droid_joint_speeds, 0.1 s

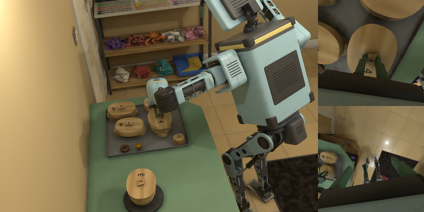R joints 140 19 -77 75 -73 114 -118, 513 -102 462, 0 0 -100, 0 -100 0, 110. L joints 81 94 -76 124 79 -71 4, 331 457 90, 0 0 -100, -48 -88 0, 25. Torso joints 409. Base. Camera -1004 1352 1395, 66 -44 -61, -60 -79 -8

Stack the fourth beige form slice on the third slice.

[0.00, 0.00, 0.00, 0.01, 0.00, 0.00, 0.00, 0.00, 0.07, 0.09, 0.11, 0.06, 0.13, -0.13, -0.06, 1.00, 0.000, 0.000, 0.000, 0.00]
